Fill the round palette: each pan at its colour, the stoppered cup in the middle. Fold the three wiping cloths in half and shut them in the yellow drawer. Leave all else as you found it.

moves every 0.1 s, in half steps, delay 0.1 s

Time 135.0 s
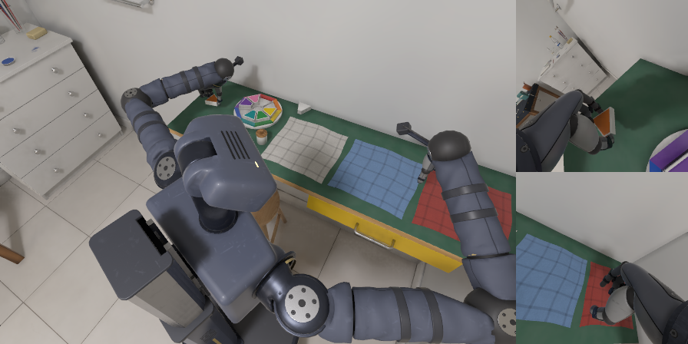C553 R609660367500600499574500567026t515519625i515575626m507544574r490540566l479539560e597639274 L446687490498600502575503434028t515484624i515426625m506457565r491459557l479459552e395646435

L534490498500536500500
L539496499500538500500m500499499r500499499l500500499
L540498497500538500500
L538498496500536500500
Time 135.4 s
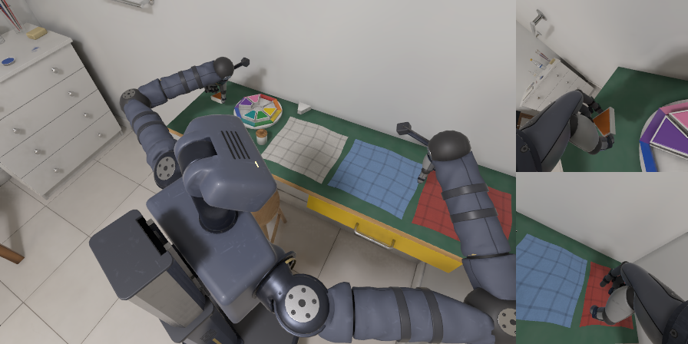C553 R609660367500600499574500567026t515519625i515575626m507544574r490540566l479539560e597639274 L454685490498600503554503416028t515484624i515426625m506455563r490458556l478458551e394646434

L538498496500536500500
L538498496501538498500
L538496496501538498500
L537496497500536500500
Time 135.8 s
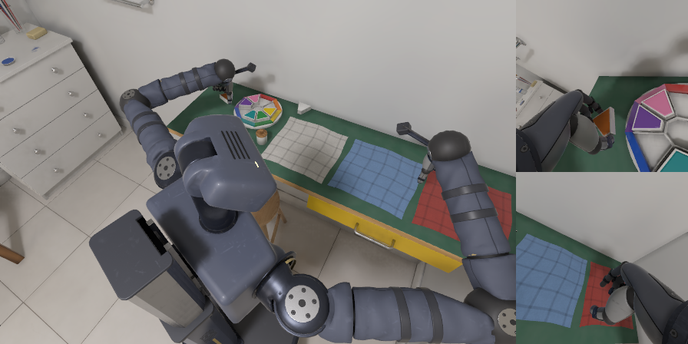C553 R609660367500600499574500567026t515519625i515575626m507544574r490540566l479539560e597639274 L461685489499600503532503405028t515484624i515426625m506455563r490458556l478458551e394646434

L538498496500536500500
L538498496501538498500
L537498497501538498500
L537498497500536500500
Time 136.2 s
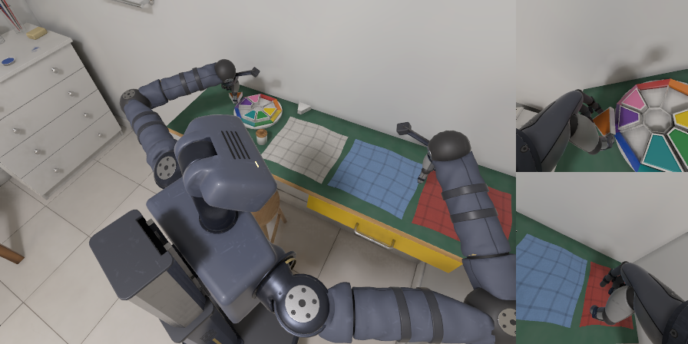C553 R609660367500600499574500567026t515519625i515575626m507544574r490540566l479539560e597639274 L470684488500600504501504400028t515484624i515426625m506455563r490458556l478458551e394646434

L540498497500536500500
L540496497501536498500
L537498497499536497500e504492500
L537498497498538499500e503490502
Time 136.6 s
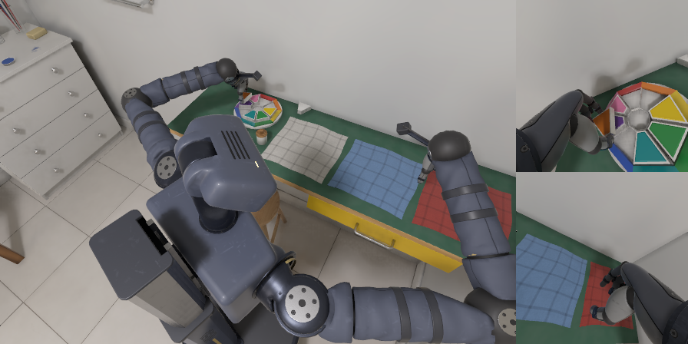C553 R609660367500600499574500567026t515519625i515575626m507544574r490540566l479539560e597639274 L479684488501600504474504403028t515484624i515426625m506455563r490458556l478458551e396646435

L537496497500538500500e507492504
L537498497500536500500e508494505
L537498497501536498500e513492506
L538498496501536498500
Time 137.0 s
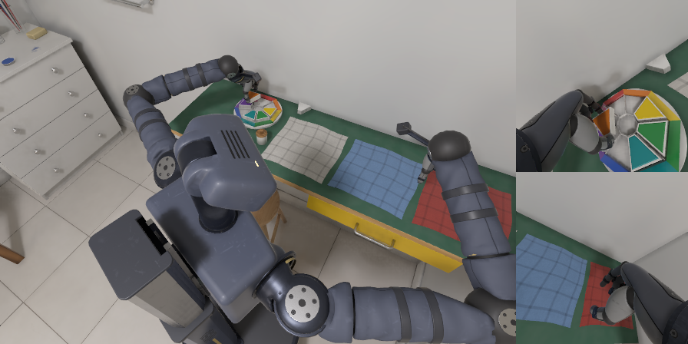C553 R609660367500600499574500567026t515519625i515575626m507544574r490540566l479539560e597639274 L486683487501600503451503413028t515484624i515426625m506455563r490458556l478458551e398643436

L538496496500536500500
L539496499500538500500
L539498499501538498500
L538498496499536497500
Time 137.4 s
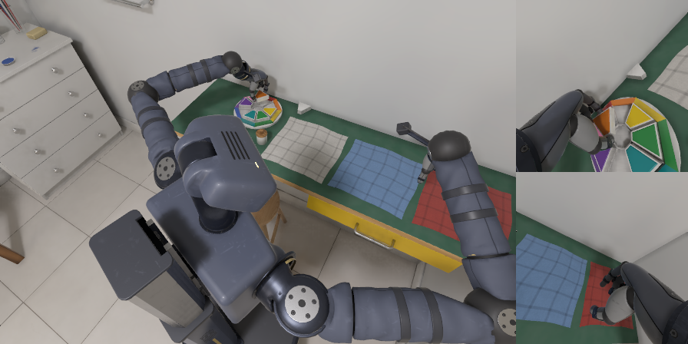C553 R609660367500600499574500567026t515519625i515575626m507544574r490540566l479539560e597639274 L496683487502600502427503432028t515484624i515426625m506455563r490458556l478458551e402641438

L535498496498536499500
L534502498500536500500
L527512498500536500500
L515522498500536500500
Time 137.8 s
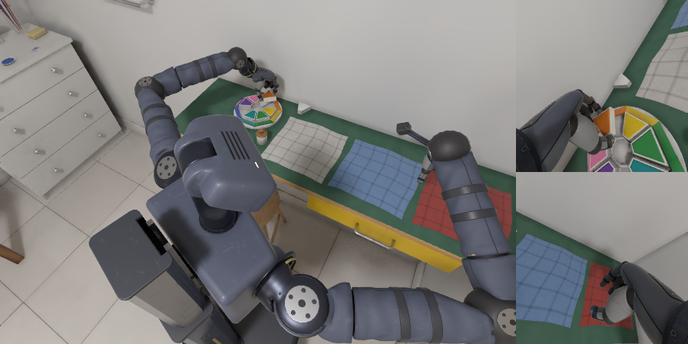C553 R609660367500600499574500567026t515519625i515575626m507544574r490540566l479539560e597639274 L503683486503600501411503454028t515484624i515426625m506455563r490458556l478458551e407640441

L506526499501530498500
L500522500501522498500
L500514500500514500500
L501506498500506500500
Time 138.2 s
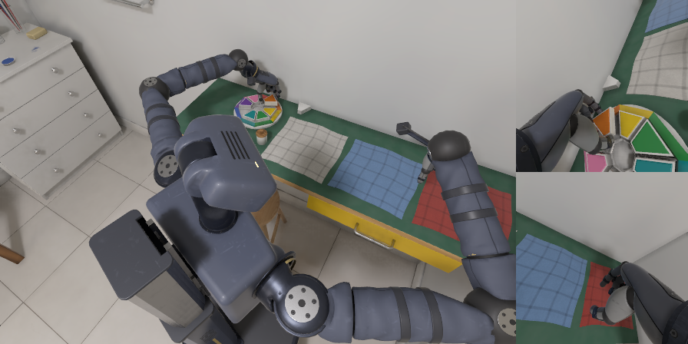C553 R609660367500600499574500567026t515519625i515575626m507544574r490540566l479539560e597639274 L504688486504600501404504473028t515484624i515426625m506455563r490458556l478458551e410641442

hold
L500498500
hold
L500502500
L498508499500502500500
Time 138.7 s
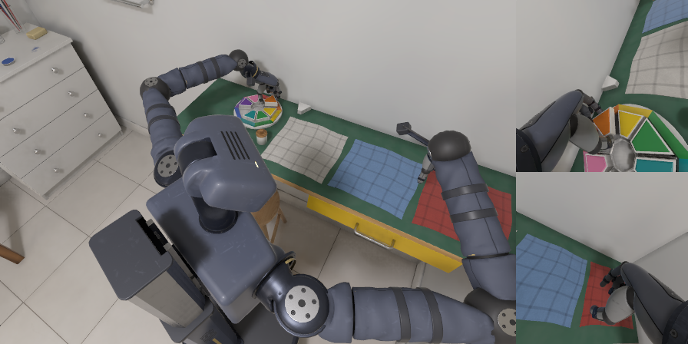C553 R609660367500600499574500567026t515519625i515575626m507544574r490540566l479539560e597639274 L505689486504600501403504474028t515484624i515426625m506455563r490458556l478458551e410641442

L498512499
L498512499
L498512499
L498512499
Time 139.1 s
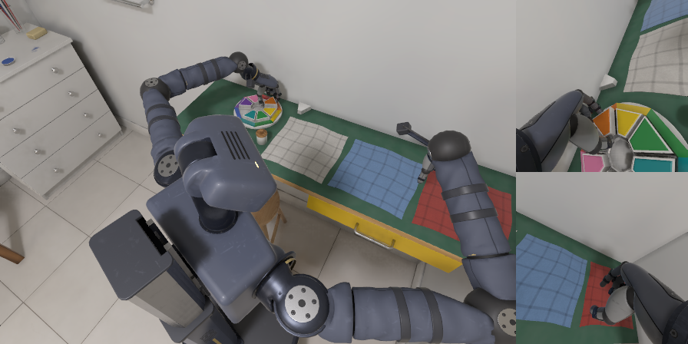C553 R609660367500600499574500567026t515519625i515575626m507544574r490540566l479539560e597639274 L504691486504600501403504475028t515484624i515426625m506455563r490458556l478458551e410642442

L500510500
L500506500e500496500
L500504500e500494500
hold
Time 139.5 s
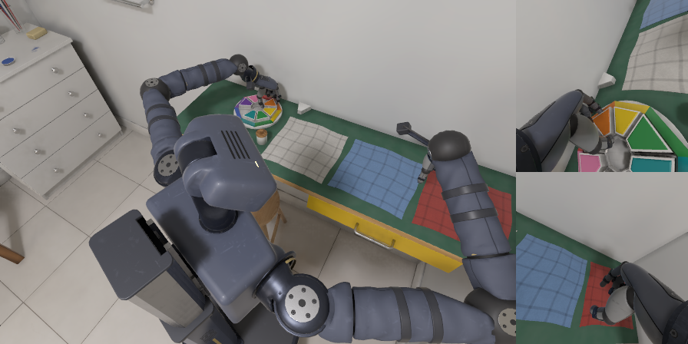C553 R609660367500600499574500567026t515519625i515575626m507544574r490540566l479539560e597639274 L504693486504600501403504475028t515484624i515426625m506455563r490458556l478458551e410642442

hold
Lt500486498r500499499
hold
Lt500493499i501506499
Lt501500500i500500501r500501501
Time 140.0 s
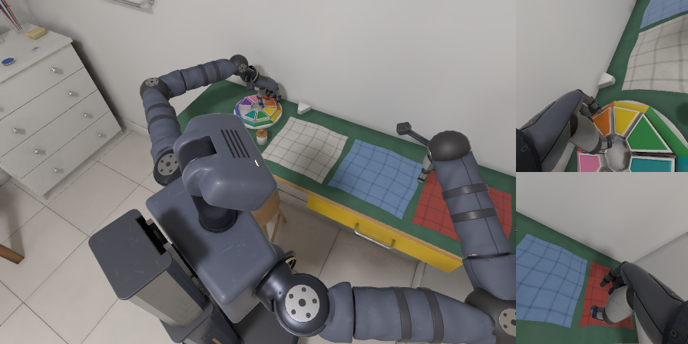C553 R609660367500600499574500567026t515519625i515575626m507544574r490540566l479539560e597639274 L504694486504600501403504475028t515484624i515426625m506455563r490457556l478458551e410642442

L500498500t500502500i500499500
Lt500503500i500498500
Lt500504500i500497499
Lt500506500i500492500m500501503r500501502l500501501
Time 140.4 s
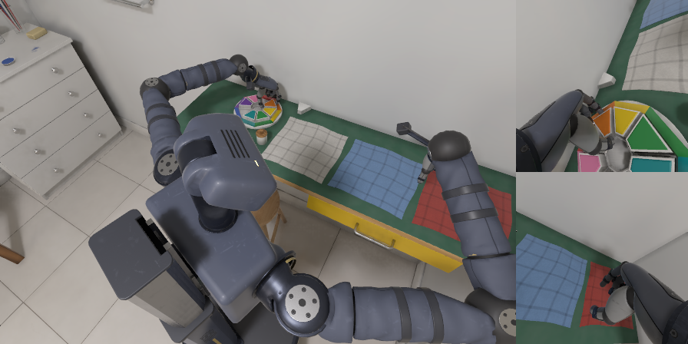C553 R609660367500600499574500567026t515519625i515575626m507544574r490540566l479539560e597639274 L504693486504600501403504475032t515486624i515424625m506455563r490458556l478458551e410642442

Lt500504500m500501506r500501504l501502505
Lm500500506l501502505
Lm500500506r500501506l501502504
Lm500501505l500500504
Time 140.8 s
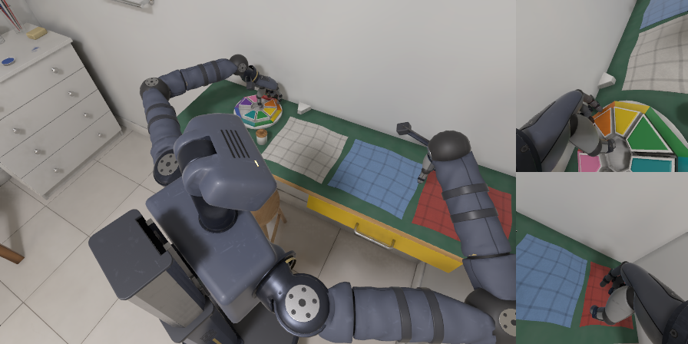C553 R609660367500600499574500567026t515519625i515575626m507544574r490540566l479539560e597639274 L504693486504600501403504475040t515491624i515416625m506456567r490459559l479460554e410642442

Lm500501504r500500504
Ll500500502
Lm500500501
Lm500500501r500500501
Ll500500501
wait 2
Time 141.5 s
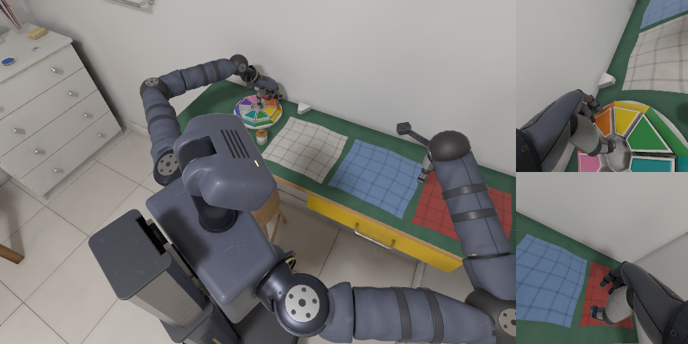C553 R609660367500600499574500567026t515519625i515575626m507544574r490540566l479539560e597639274 L504693486504600501403504475040t515491624i515416625m506457574r490460566l479461559e410642442

L500486500500502500500
L498470499
L498452496500502500500
L492442490500504500500
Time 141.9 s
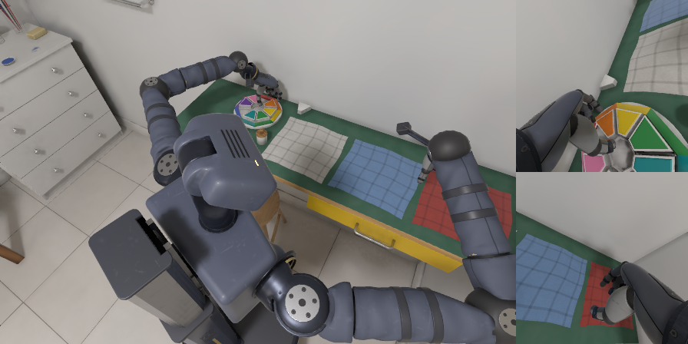C553 R609660367500600499574500567026t515519625i515575626m507544574r490540566l479539560e597639274 L504689486504600501403504476040t515491624i515416625m506457574r490460566l478461560e410641442

L477452476500508500500
L461468461500512500500
L451486455500514500500
L448494451500514500500
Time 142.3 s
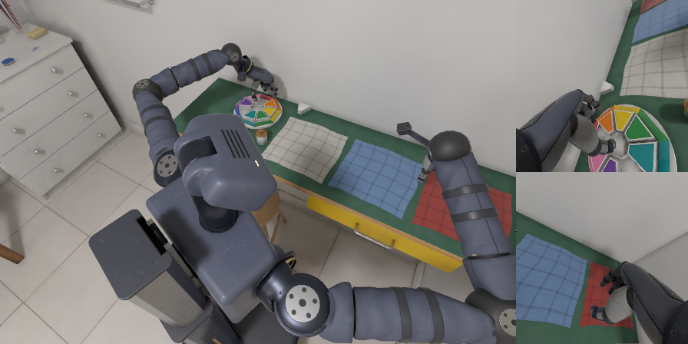C553 R609660367500600499574500567026t515519625i515575626m507544574r490540566l479539560e597639274 L500681481504600501402504482040t515491624i515416625m506457574r490460566l478461560e405641440

L449500449499514502500
L449500449499516502500
L449500449499514502500
L448500448498514499500
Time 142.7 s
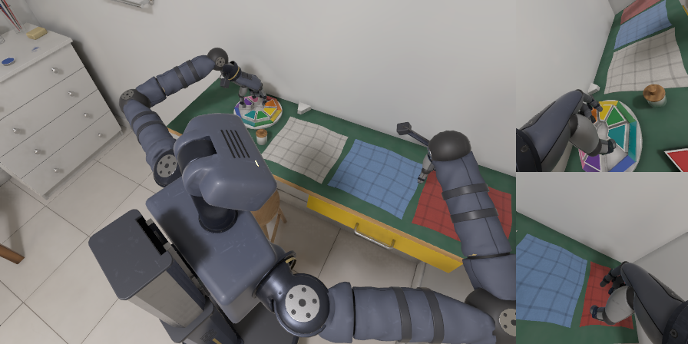C553 R609660367500600499574500567026t515519625i515575626m507544574r490540566l479539560e597639274 L487680469503600501400503494040t515491624i515416625m506457574r490460566l478461560e394646434

L447500450498514499500e456530465
L448500451499514502500e463534465
L449500449499514502500e466538464
L449502449499514502500e466532464
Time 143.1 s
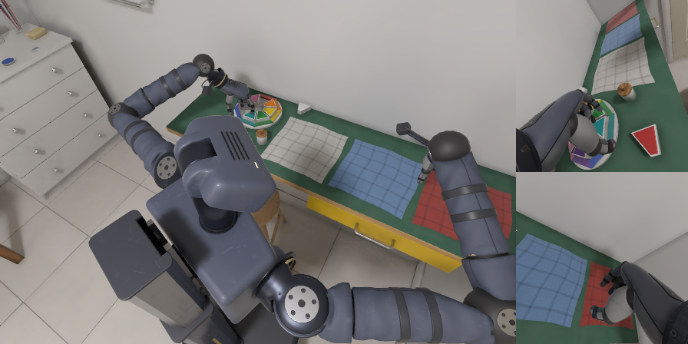C553 R609661367500600499574500567026t515519625i515575626m507544574r490540566l479539560e597639274 L477680459504600500400504502040t515491624i515416625m506457574r490460566l478461560e384652426

L450508452500514500500e468532461
L455518455499514502500
L472532470497510501500
L487548487497506501500
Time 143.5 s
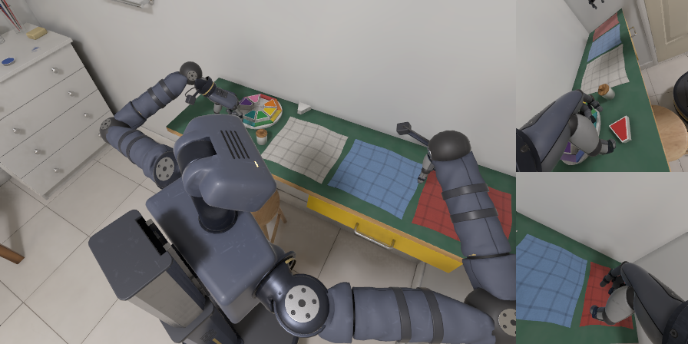C553 R609660367500600500574500567026t515519625i515575626m507544574r490540566l479539560e597639274 L466683448504600500401503514040t515491624i515416625m506457574r490460566l478461560e377660418

L495544497500504500500
L498528499
L500514500
hold
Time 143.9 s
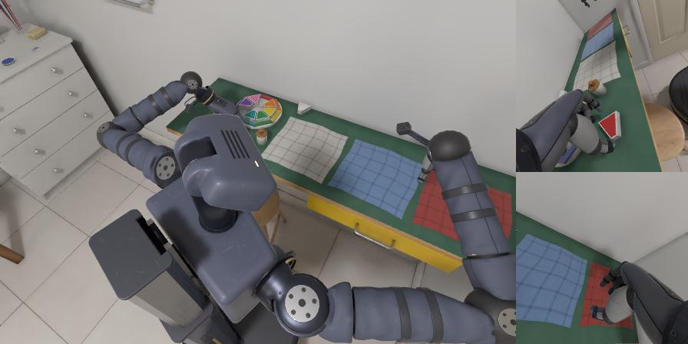C553 R609660367500600499574500567026t515519625i515575626m507544574r490540566l479539560e597639274 L465691447504600500401504516040t515491624i515416625m506457574r490460566l478461560e375662414

L500500500
hold
L500500500
L500506500
L500514500
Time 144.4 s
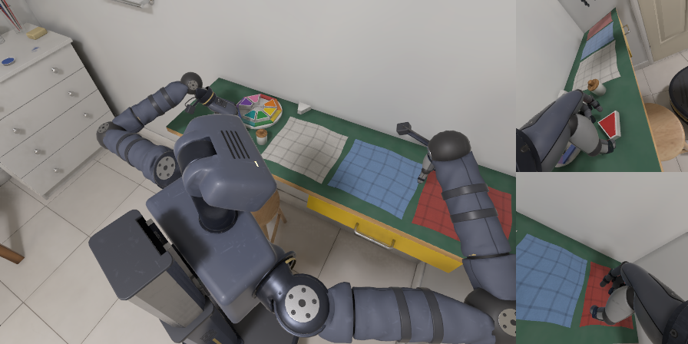C553 R609660367500600499574500567026t515519625i515575626m507544574r490540566l479539560e597639274 L465691447504600500401504516040t515491624i515416625m506457574r490460566l478461560e375662414

L500522500
L499524502
L499520502
L500514500500502500500
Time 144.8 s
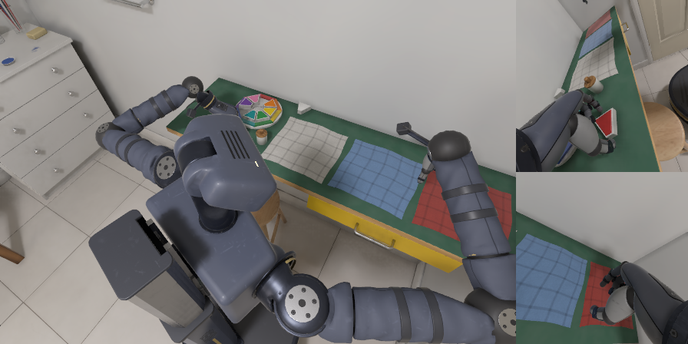C553 R609660367500600499574500567026t515519625i515575626m507544574r490540566l479539560e597639274 L465695447503600500401503516040t515491624i515416625m506457574r490460566l478461560e374662413

hold
L500502500500500500500
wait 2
Lt500496500i500504500
Lt500495500i500505500
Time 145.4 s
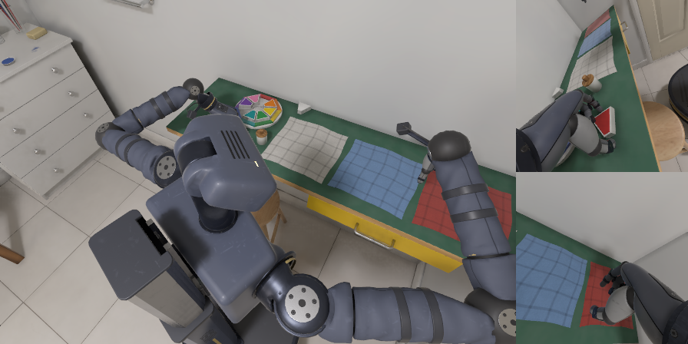C553 R609660367500600499574500567026t515519625i515575626m507544574r490540566l479539560e597639274 L465697447503600500401503517040t515491624i515416625m506457574r490460566l478461560e374662413

Li500505500
Lt500496500i500505500
Lt500497500i500505500
Lt500496500i500505500
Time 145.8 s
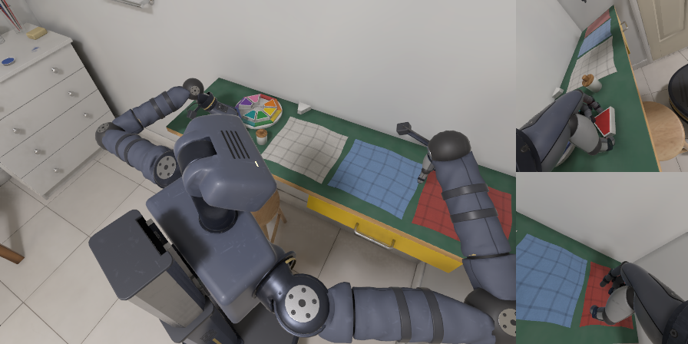C553 R609660367500600499574500567026t515519625i515575626m507544574r490540566l479539560e597639274 L465697447503600500401503517033t515487624i515421626m506457574r490460566l478461560e374662413

Lt500496500i500501500
Lt501498500i501503500
Lt501493499i501508498m500500498r500500498l501500498
Lt501489499i501514498m500500497r500500497
Lt500488498m500500497l501500497
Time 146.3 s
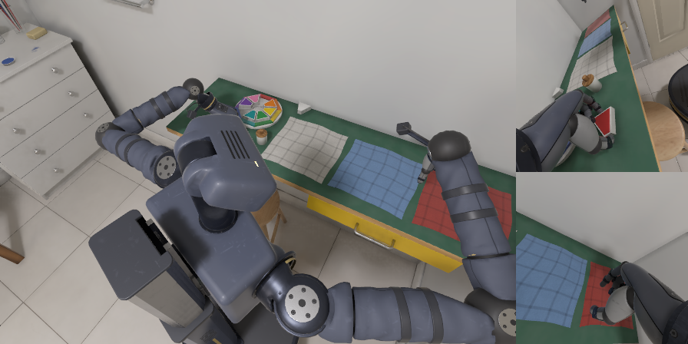C553 R609660367500600499574500567026t515519625i515575626m507544574r490540566l479539560e597639274 L465697447503600500401503517028t515484624i515425625m506457574r490460566l479461559e374662413

Lt501486498i502513498m500500497r500500497
Lm500500497r500500497l501500497
Lm500500497
Li501513497m500500497r500500497l500500498
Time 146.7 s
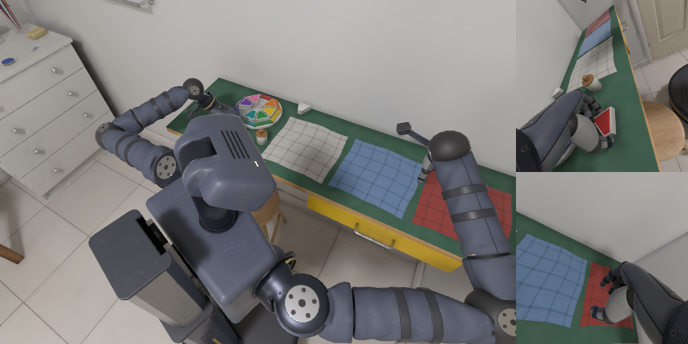C553 R609660367500600499574500567026t515519625i515575626m507544574r490540566l479539560e597639274 L465697447503600500401503517027t515484624i516426626m506457569r491460562l479461556e374662413

L500496500m500500497l500500498
L500482500500498500500m500500497r499500497l500500498
L500466500500494500500e503508502
L502448501500488500500i501513498m500499498r500499498l500499499
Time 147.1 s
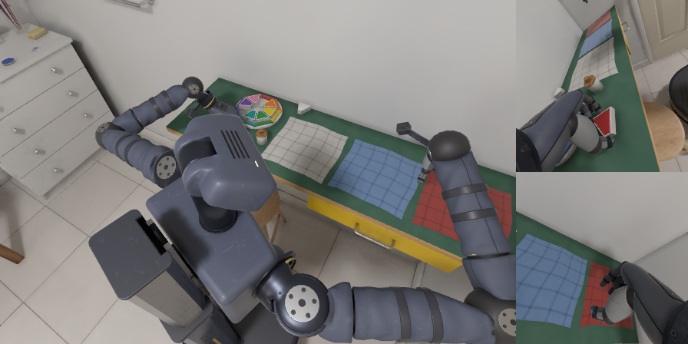C553 R609660367500600499574500567026t515519625i515575626m507544574r490540566l479539560e597639274 L465695447503600500401503515028t515484624i515426625m506456565r490460558l479461553e374661413

L506436509500484500500
L519448526500476500500
L532470544500468500500m500499499r499499499l500499499
L538488552500464500500
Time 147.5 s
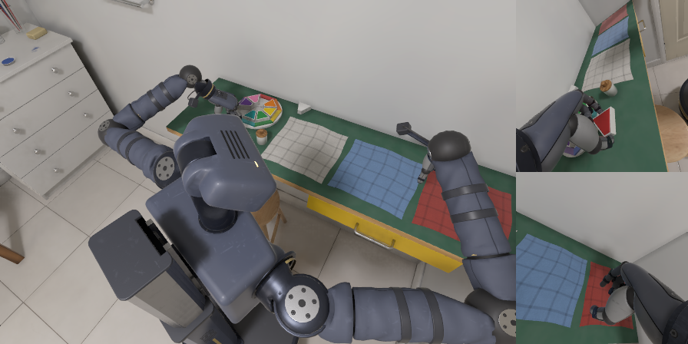C553 R609660367500600500574500567026t515519625i515575626m507544574r490540566l479539560e597639274 L468684451504600500400504500028t515484624i515426625m506455564r490459557l479460552e376660416

L540496556500464500500
L540500556500464500500r500498499l500499499
L540500556500464500500
L540500556503464499500
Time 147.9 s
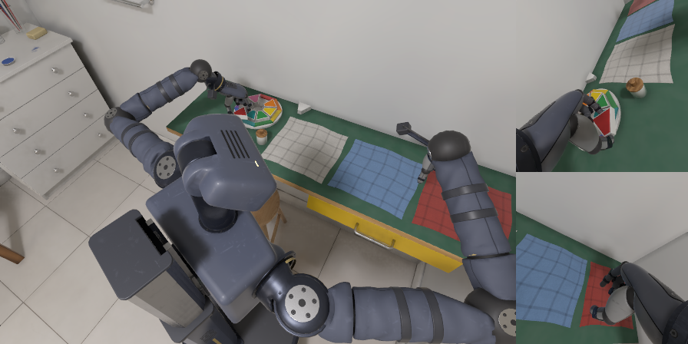C553 R609660367500600499574500567026t515519625i515575626m507544574r490540566l479539560e597639274 L476683463503600500404503474028t515484624i515426625m506455563r490457556l478459551e381654423

L540500556503464499500
L540500556500464500500
L542500557500464500500
L540502556502464501500
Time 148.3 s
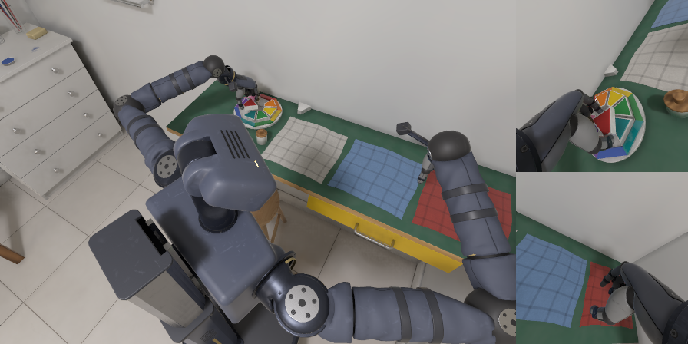C553 R609660367500600499574500567026t515519625i515575626m507544574r490540566l479539560e597639274 L485682475503600501414503449028t515484624i515426625m506455563r490457556l478458550e389649430

L540500556503464499500
L540500556503464499500
L538502555502464501500e554474527
L534512547500464500500e550474522
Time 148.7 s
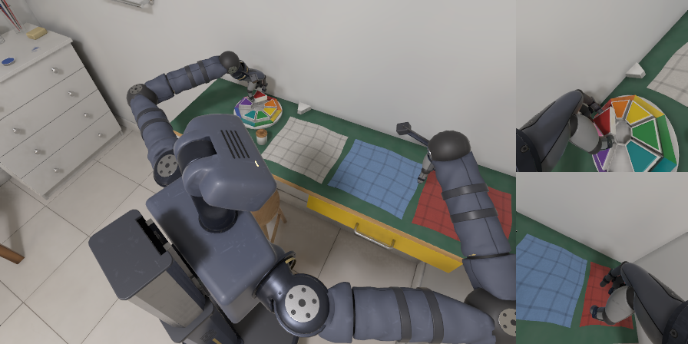C553 R609660367500600499574500567026t515519625i515575626m507544574r490540566l479539560e597639274 L494683488502600502431503428028t515484624i515426625m506455563r490457556l478458550e400644437

L526520538503466499500
L513526520502474501500
L504526505500484500500
L498518499500492500500
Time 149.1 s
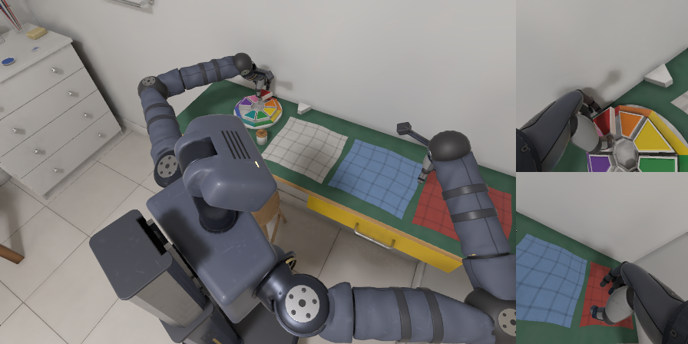C553 R609660367500600499574500567026t515519625i515575626m507544574r490540566l479539560e597639274 L498687494501600503448503415028t515484624i515426625m506455563r490457556l478458550e409640442

hold
hold
hold
L500504500
L500510500500502500500
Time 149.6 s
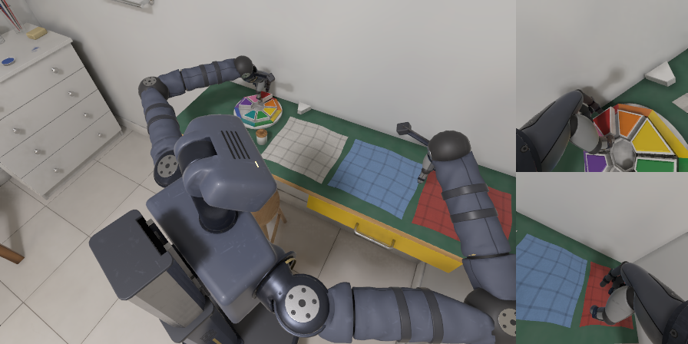C553 R609660367500600499574500567026t515519625i515575626m507544574r490540566l479539560e597639274 L498689494501600503450503414028t515484624i515426625m506455563r490457556l478458550e410641442

L500514500
L499514497
L499512497
L500510500
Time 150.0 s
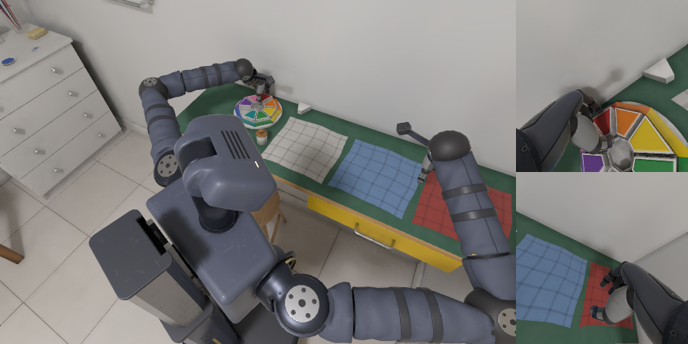C553 R609660367500600499574500567026t515519625i515575626m507544574r490540566l479539560e597639274 L498692494501600503449503414028t515484624i515426625m506455563r490457556l478458550e410641442

L500508500
L500504500
hold
hold
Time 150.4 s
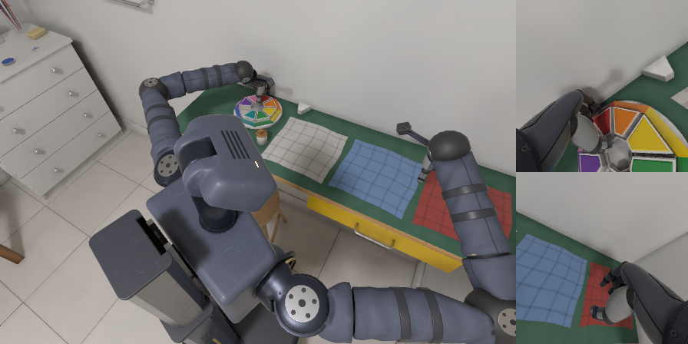C553 R609660367500600499574500567026t515519625i515575626m507544574r490540566l479539560e597639274 L498693494501600503449503414028t515484624i515426625m506455563r490457556l478458550e410642442

Lt500493499i501507499
Lt499500500i500501500
Lt500502500i500498500
Lt500502500i500497500
Lt500503500i500496500
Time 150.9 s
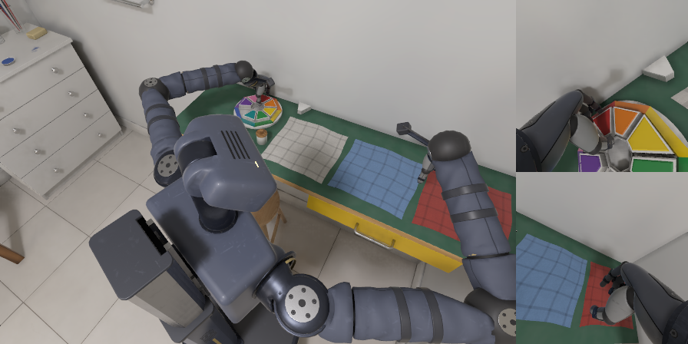C553 R609660367500600499574500567026t515519625i515575626m507544574r490540566l479539560e597639274 L498693494501600503449503414030t515485624i515425626m506455563r490457556l478458550e410642442

Lt500507500i500492500m500501503r500501502l500501501
L500500500500502500500t500504500m500501506r500504504l501502505
Lm500500506r500501505l500501504
Lm500500506r500501503l501502504
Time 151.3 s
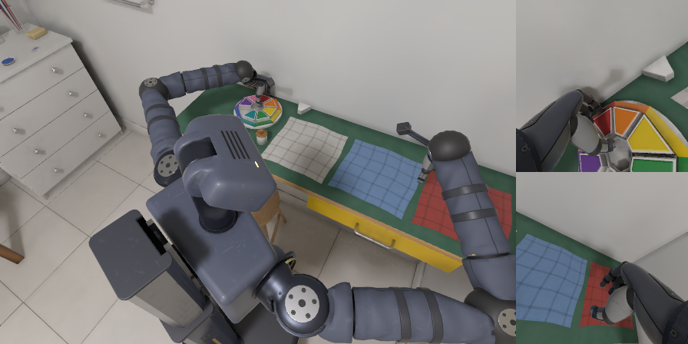C553 R609660367500600499574500567026t515519625i515575626m507544574r490540566l479539560e597639274 L498693494501600503449503414040t514491624i515417626m506456566r490459558l478460552e410642442

Lm500501505r500499504l501501504
Lm500501504l501501504
Lr500499503
Lr500500502
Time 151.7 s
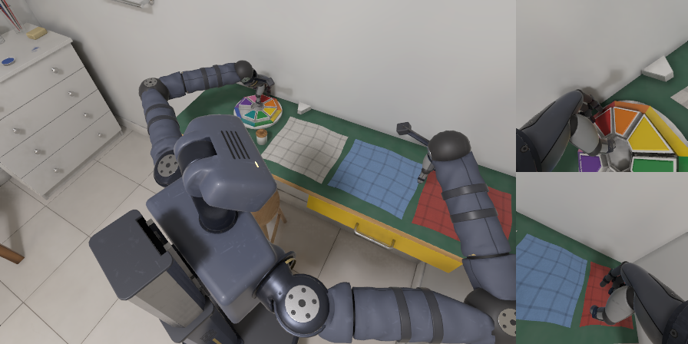C553 R609660367500600499574500567026t515519625i515575626m507544574r490540566l479539560e597639274 L498693494501600503448503414040t515491624i515416625m506456573r490459563l479461558e409642442

hold
Lr500501501
Lr500501501
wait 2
L498484499
L499470497502504501500
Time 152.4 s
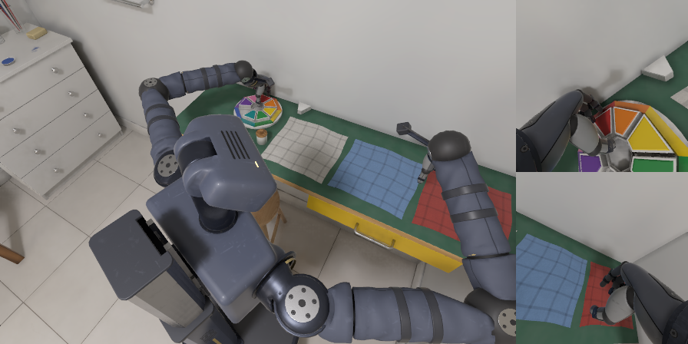C553 R609660367500600499574500567026t515519625i515575626m507544574r490540566l479539560e597639274 L498693494501600503448503414040t515491624i515416625m506456574r490460566l479461559e409642442

L505456489503512502500
L509450482504518505500
L515464476506526509500
L521482471508532510500
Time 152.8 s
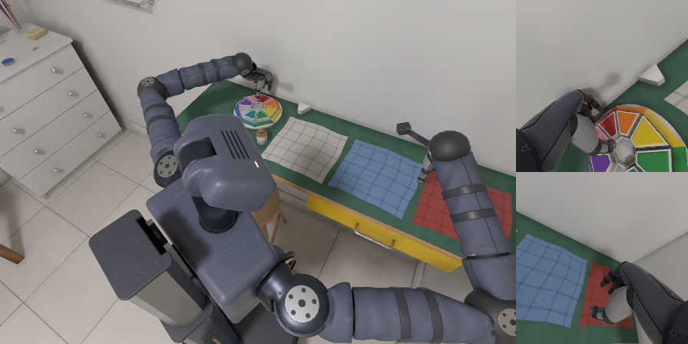C553 R609660367500600499574500567026t515519625i515575626m507544574r490540566l479539560e597639274 L499684492499600505440504420040t515491624i515416625m506456574r490460566l479461559e409640441

L523492467510532511500
L524494466511532512500e511486502
L524494466512534510500
L525492468514534509500
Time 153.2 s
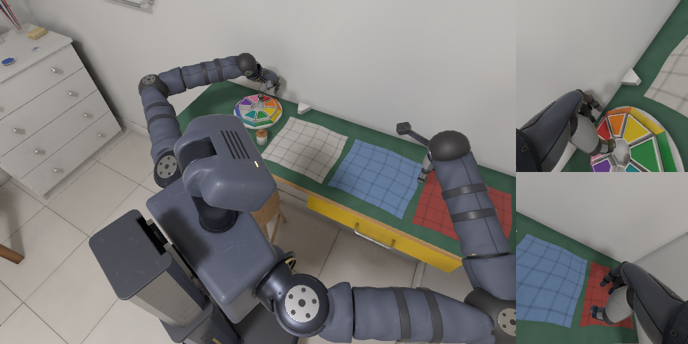C553 R609660367500600499574500567026t515519625i515575626m507544574r490540566l479539560e597639274 L504682485493599514422503438040t515491624i515416625m506456574r490460566l479461559e410639442

L523492467514532509500
L522494469512532507500
L522494469513534506500
L521496471514534504500
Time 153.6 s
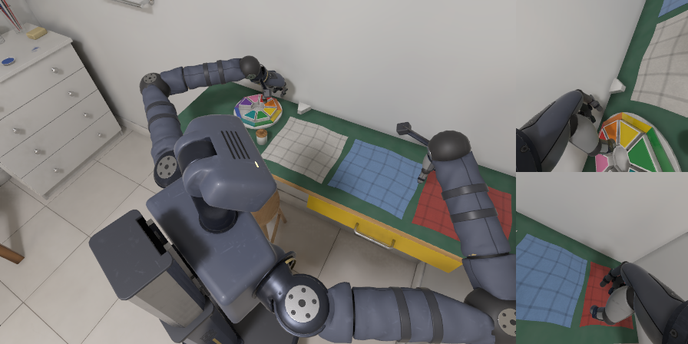C553 R609660367500600499574500567026t515519625i515575626m507544574r490540566l479539560e597639274 L509681479492596526409503459040t515491624i515416625m506456574r490460566l479461559e412638442

L522496473516532505500
L524498477516532505500
L523500482515532502500
L523502486516532501500
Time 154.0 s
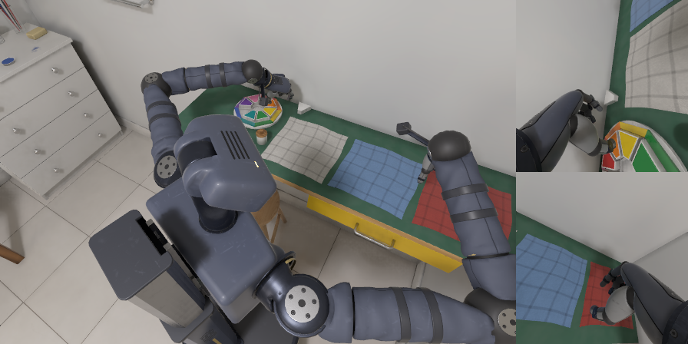C553 R609660367500600499574500567026t515519625i515575626m507544574r490540566l479539560e597639274 L514680474496592539401503483040t515491624i515416625m506456574r490460566l479461559e413637442

L523504491516532501500
L523506493514532500500e504496500
L524506496514532500500
L524506499515534498500
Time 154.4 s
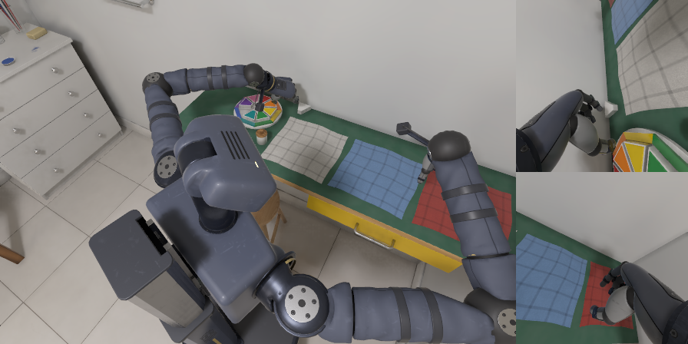C553 R609660367500600499574500567026t515519625i515575626m507544574r490540566l479539560e597639274 L520681472506587549400503508040t515491624i515416625m506456574r490460566l479461559e414638443

L524508499517534496500
L522508499517532496500
L522508499515532495500
L523506501516532494500
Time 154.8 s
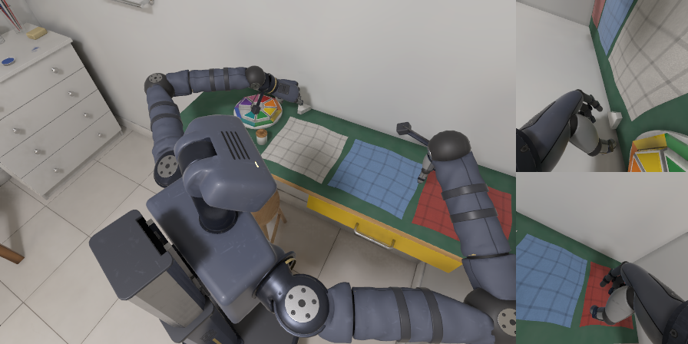C553 R609660367500600499574500567026t515519625i515575626m507544574r490540566l479539560e597639274 L525682472521580556405502532040t515491624i515416625m506456574r490460566l479461559e415639443

L525510502514532492500
L526516504514532492500
L526530519510522495500
L525540528505510496500
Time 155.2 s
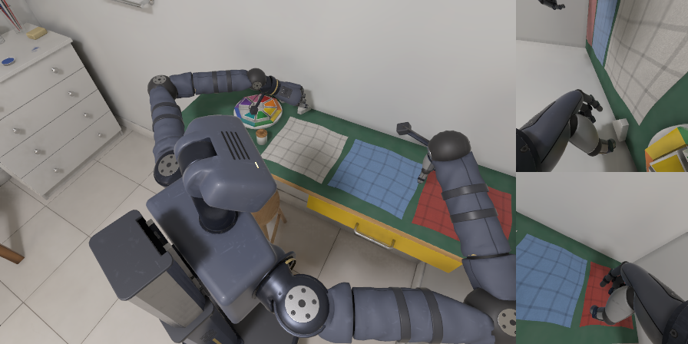C553 R609660367500600500574500567026t515519625i515575626m507544574r490540566l479539560e597639274 L531684473536574557414503552040t515491624i515416625m506456574r490460566l479461559e416641444

L518536523
L511524516e518500505
L505510508e511494502
Le500498500
